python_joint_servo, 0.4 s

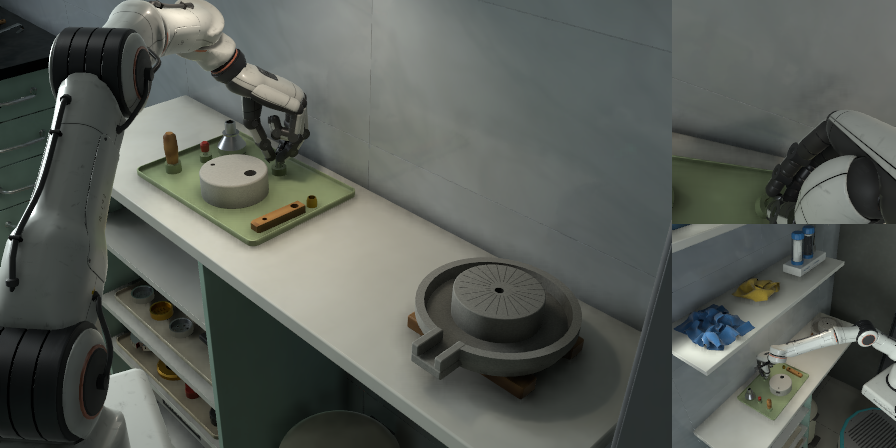R joints -60 47 60 -59 75 61, 540 603 50, 0 -1 -100, 99 -13 0, 0, tips 22 56 176, 33 78 178, 9 73 177, -14 57 88, -30 56 80. Torso joints 452. Camera 92 -652 728, 35 77 -53, 91 -42 0
arm.servo_j([-1.047, 0.822, 1.041, -1.035, 1.302, 1.065])
arm.gripper.move(0.000)
arm.move_thumb(0.022, 0.056, 0.176)
arm.move_index(0.033, 0.078, 0.178)
arm.move_middle(0.009, 0.073, 0.177)
arm.move_ring(-0.014, 0.057, 0.088)
arm.move_little(-0.030, 0.056, 0.080)
torso.move(0.452)

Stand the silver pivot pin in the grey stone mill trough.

arm.servo_j([-1.036, 0.763, 1.052, -1.033, 1.340, 1.011])
arm.move_thumb(0.022, 0.065, 0.173)
arm.move_index(0.032, 0.071, 0.175)
arm.move_middle(0.009, 0.069, 0.175)
arm.move_ring(-0.014, 0.058, 0.083)
arm.move_little(-0.030, 0.058, 0.075)
